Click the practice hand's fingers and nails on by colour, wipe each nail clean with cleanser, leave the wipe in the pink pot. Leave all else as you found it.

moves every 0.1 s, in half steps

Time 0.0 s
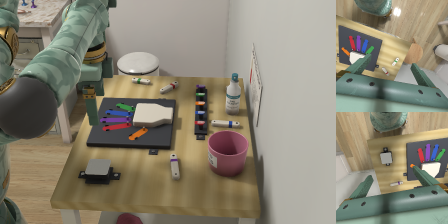C535 R459632448500600499497501600110e448583378 L453627543501600500497500600110e389571578

L498498500
R498498500 B502504498
R498498500 B506513493
L500502502 B511525486
B515534481
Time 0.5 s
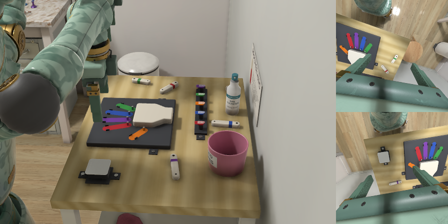C535 R461632451500600500500500600110e448583381 L457626546501600500499500600110e394571583

B517540479
B518541478
B516536480
B513528485
B508517491
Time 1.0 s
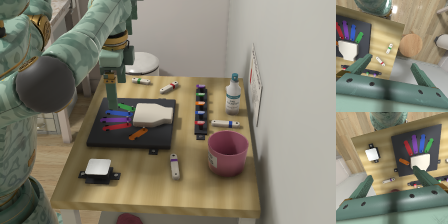C535 R470632464499600499507501600110e451583394 L473627559500600500507500600110e412571599

hold
hold
L497496496
hold
hold
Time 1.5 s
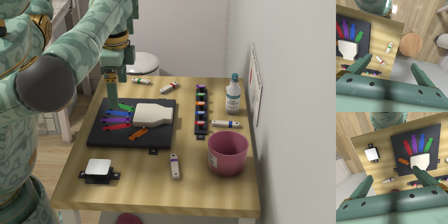C535 R470632464499600499508501600110e451583395 L473627559500600500507500600110e413571600

hold
hold
hold
L499498504
L500496512498502498500
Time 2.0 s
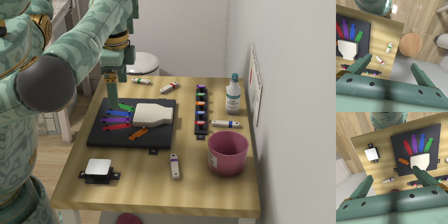C535 R470632464499600499508501600110e451583395 L473627559501600500507500600110e413571600

L500496522495502497500e484512515
L497496531493502495500e477516518
L496496537491504495500e472524525
L498498545489508494500e471532529
L498500549489510494500e469540532
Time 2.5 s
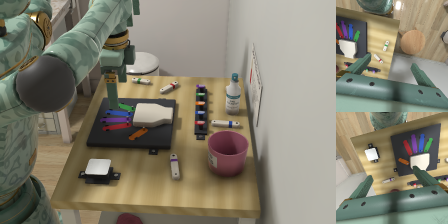C535 R470632464499600499508501600110e451583395 L473626570506599491513509599110e406578606

L496506549486512492500e469550534
L496514547484516493500e472558535
L498520545482520491500e478566534
L500528536482526491500e485570531
L504536526482532489500
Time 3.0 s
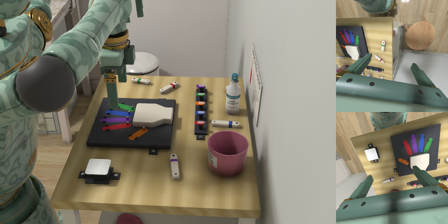C535 R470632464500600499508501600110e451583395 L472632582511596472533523592110e399595616

L511540514482536489500
L518542499483542487500e525584518
L523544482485548486500e541582511
L529542467487554484500e554570505
L535536455491558481500e564564495
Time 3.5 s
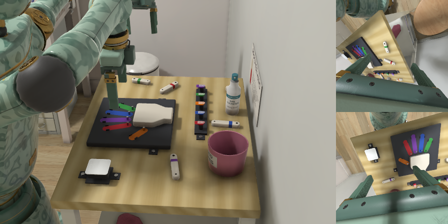C535 R470632464500600499508501600110e451583395 L479644579507589454573527563110e407617620

L539528446495562481500e575548489
L538520439499564480500e581532478
L541510430504570477500e588518470
L539504430508568476500e582500468
L535496435512564478500e575484465
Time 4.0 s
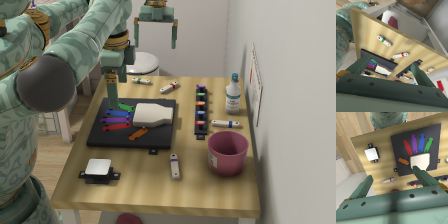C535 R470632464499600499508501600110e451583395 L491648561495590457599509506110e430625614

L531488442517562479500e570472461
L528484449519558479500e560460461
L527480457521554480500e552456461
L522476466521550482500e546454460
L520476474522544484500e534452464
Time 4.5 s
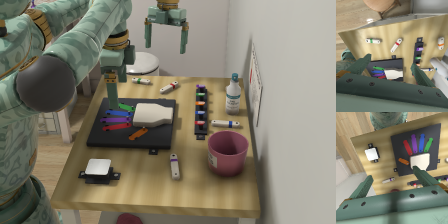C535 R470632464500600499508501600110e451583395 L499643549493597479589496454110e447614603

L519476480522538486500e525450467
L516474485520532488500e519456470
L512476490518526489500e514464475
L509480494515520491500e509468480
L506486497511514494500
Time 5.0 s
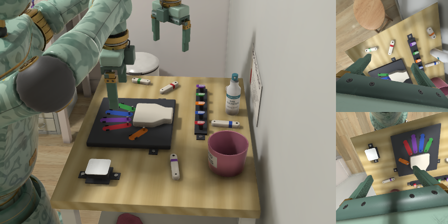C535 R470632464500600499508501600110e451583395 L503638546499600497573499432110e452602595

L504490497508508497500
hold
hold
L498498500500500500500
hold
R502502498500504500460 L499502504500500500460
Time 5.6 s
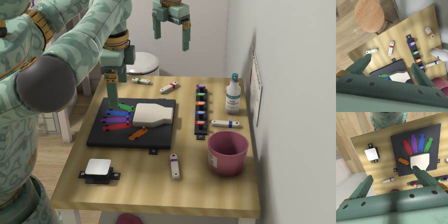C535 R470632464500600499508501600110e451583395 L503637546500600500571500430110e453601594

R513514492500518500460 L500514514500500500460
R528528487500536500460 L501526528500500500460
R547544478500558500460 L501542542500500500461
R558556470500574500468 L501550553
R567564466500584498500 L503552554
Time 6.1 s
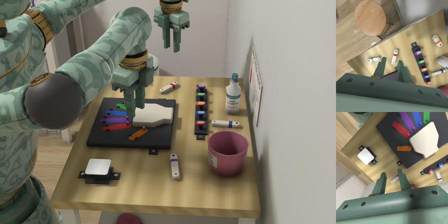C535 R480642459499600500549501587032e454590392 L503646555500600500572500430032e450608600

R571568465500588498500 L502544546
R571570463502590498500 L500532535
R569568464502588498500 L500520522
R560564469500576498500 L499508508
R545556478500558500500
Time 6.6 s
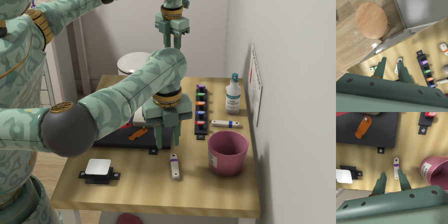C535 R500663450499600500598501519032e459603391 L504654563500600500572500430032e446613604

R526544487500534498500 L498498500
R511530494500516498500
R504514497
hold
R498498500
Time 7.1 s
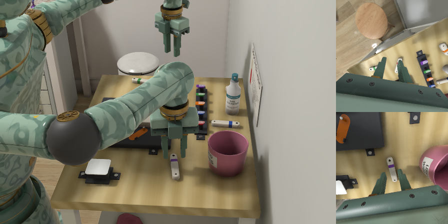C535 R503669448500600500600500507032e460608391 L503654564500600500572500430032e446613604

hold
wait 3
R498496500
hold
hold
R498502500
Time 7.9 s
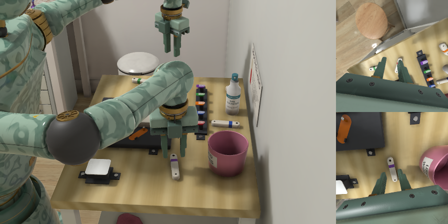C535 R503668448500600500600500507032e460608391 L503654564500600500572500430032e446613604

R499512506
R500524510
R499528508
R499528506
R499524504
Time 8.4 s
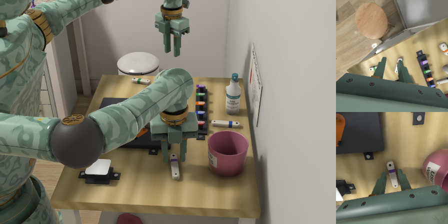C535 R503674450500600500600500507032e461611392 L503654563500600500572500430032e446613604

R498520502 L498498500
R498510500
R498502498500500498478
hold
hold
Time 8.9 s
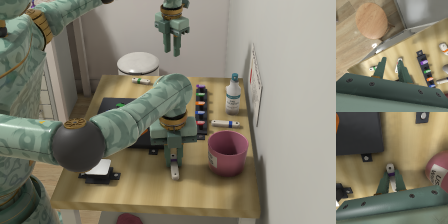C535 R503677450500600500600500507017e461613392 L503654564500600500572500430032e446613604

hold
R500494500
R500476500
R497454505500504500500
R481442521500522502500
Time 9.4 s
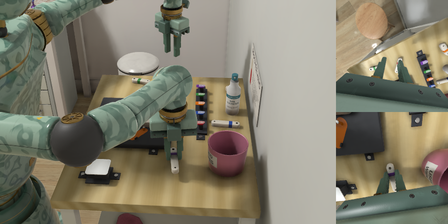C535 R502671451500600500600500504017e461610392 L503654564500600500572500430032e446613604

R461442543500544502500
R443462567500568500500
R430486585500586500500
R424498590502592502500
R424500590502594502500e519526553
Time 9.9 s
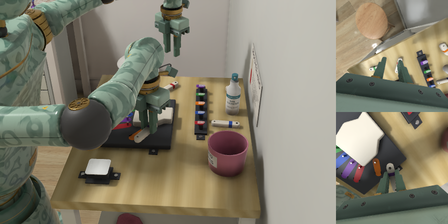C535 R485664472500600500577500436017e463608401 L503654564500600500572500430032e446613604

R423500593500596502500e520530568
R423500593500594502500e519532574
R431504583502586500500
R441508569502574500500
R459514546500550502500
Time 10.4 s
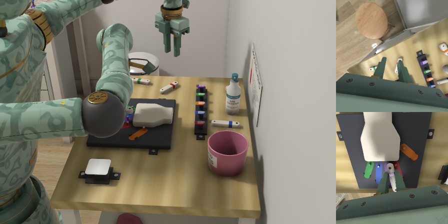C535 R466666494500600500509500400017e467616420 L503654564500600500572500430032e446613604

R478520524500526502500
R492514510500512500500
hold
hold
hold
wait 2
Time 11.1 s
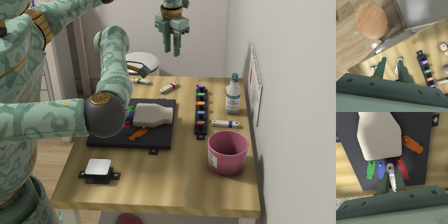C535 R464668496500600500501500400017e467619424 L503654564500600500572500430032e446613604

R500504500
R500508502
R500508502
R500508500502500500500
R498510500
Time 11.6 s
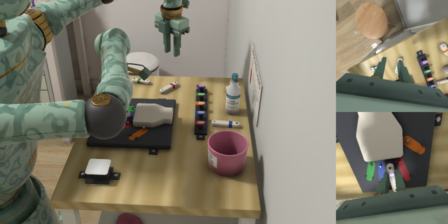C535 R465670496500600500501500400017e467620424 L503654564500600500572500430032e446613604

R498512498
R498512500
R500512500
R500508500
R500504500500500500510
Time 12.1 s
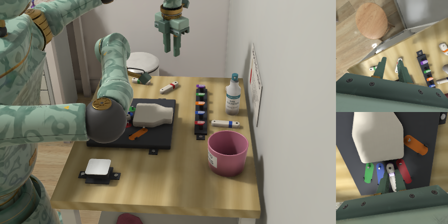C535 R465673496501600500501500400017e468622424 L503654564500600500572500430032e446613604

R498504500500500500505
hold
hold
R498494498
R502478500
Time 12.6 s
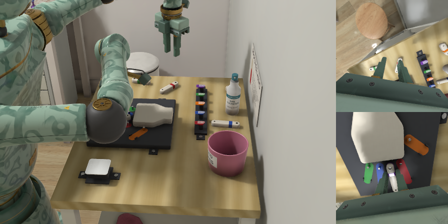C535 R465673496501600500501500400022e468622424 L503654564500600500572500430032e446613604

R506462499
R514466500
R522482498
R516492499
hold
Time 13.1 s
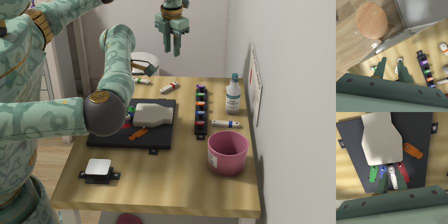C535 R469667496500600500501500400022e467618424 L503654564500600500572500430032e446613604

hold
R498500500500500500478
hold
hold
hold
R498500498
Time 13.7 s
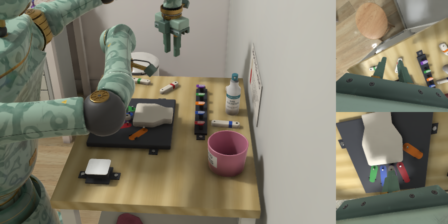C535 R469667496500600500501500400000e467618424 L503654564500600500572500430032e446613604

R500510498
R500520500
R498520500
R498516500
R498514500
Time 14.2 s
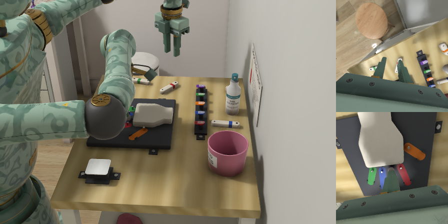C535 R469670496501600500501500400000e467620424 L503654564500600500572500430032e446613604

R500520500
R500524500
R500528500
R500530500
R500532500
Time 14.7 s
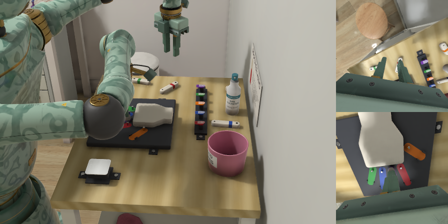C535 R469671496501600501501501400000e467620424 L503654563500600500572500430032e446613604

R500534500
hold
R500534500
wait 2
R498508500 L500508486
R498484500 L497516468
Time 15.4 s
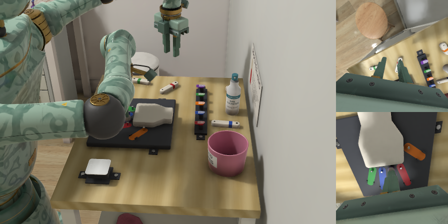C535 R469671496500600500501500400000e468620424 L503655562500600500572500430032e446613603

R498462500 L493522450
R497452496502502500500 L487526437500498498500
R496468476500516500500 L487534439
R494486454500532500500 L491538451498500500500
R492490428500550500500e495516434 L495532468
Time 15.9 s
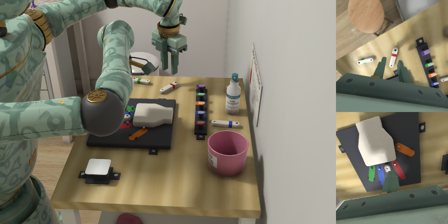C535 R468663491501600500488500401000e467615419 L501663548500600500572500431032e452616599

R488488407500564502500 L495524485
R486488395500572502500 L497512494
R487488389498578502500
R486488385498580502500
R484488383498580500527 L498500500
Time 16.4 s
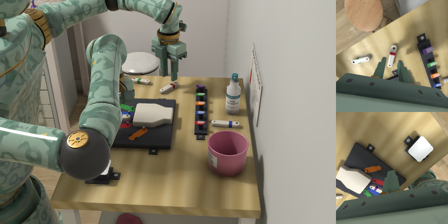C535 R465659462500600501428501431000e461620391 L501667546500600500572500431032e453617598

R484488383498580500500
R484488385498580502500
R486488397500572502500
R489490411500562502500
R491492435498546502500
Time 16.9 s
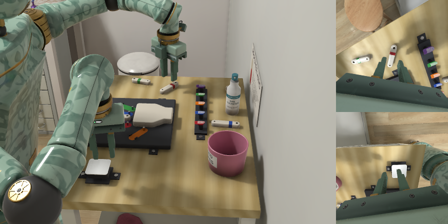C535 R462656433500600501400501495027e444623366 L501667546500600500572500431032e453618598

R493494459498528500500
R497496480498514500500
R499498494
hold
hold
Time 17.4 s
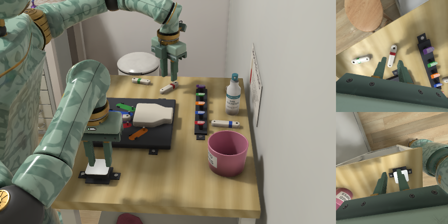C535 R461656427500600500400500508027e439623362 L501667546500600500572500431032e453618598

L500514502
L503528504500498500500
R500500500 L503532504
L500530502
L500526502
